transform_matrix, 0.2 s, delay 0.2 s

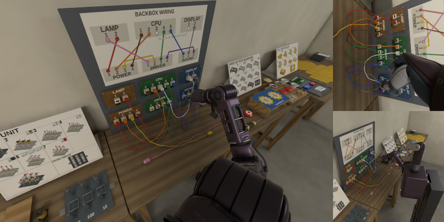R 346 -544 1143, 19 -51 -84, 96 28 5, 17, tips 13 19 104, 13 60 105, 5 37 62, -8 34 55, -18 33 50. Base. Head -47 43. Camera 108 -57 1578, 49 -54 -68, -74 -68 0
matrix: -0.215 0.957 0.193 0.346 0.810 0.285 -0.512 -0.544 -0.545 0.046 -0.837 1.143; gripper: 0.017; thumb: 0.013 0.019 0.104; index: 0.013 0.060 0.105; middle: 0.005 0.037 0.062; ring: -0.008 0.034 0.055; little: -0.018 0.033 0.050
base: 0.000 0.000 0.000
head: -0.827 0.752

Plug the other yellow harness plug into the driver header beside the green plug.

matrix: -0.214 0.957 0.194 0.344 0.814 0.284 -0.507 -0.552 -0.541 0.049 -0.840 1.140
base: -0.024 -0.066 0.000
head: -0.830 0.752
